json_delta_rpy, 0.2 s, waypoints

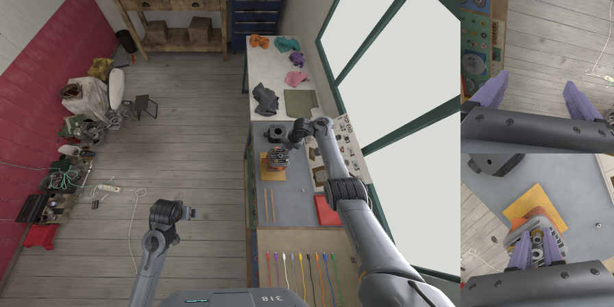R 584 -324 228, 0 0 -100, -47 -88 0, 22. L 251 200 288, 0 0 -100, 0 100 0, 94. Base. Head -2 66. Camera 219 -2 1008, 40 -1 -92, -3 -100 0

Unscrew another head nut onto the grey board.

{"right": {"position": {"x": 0.3, "y": -0.4, "z": 0.3}, "rotation": {"roll": -0.4, "pitch": -0.3, "yaw": -46.6}}, "left": {"position": {"x": 0.1, "y": 0.0, "z": -0.7}}, "base": {"forward": 0.2, "left": 0.1, "turn_left": 0.0}}
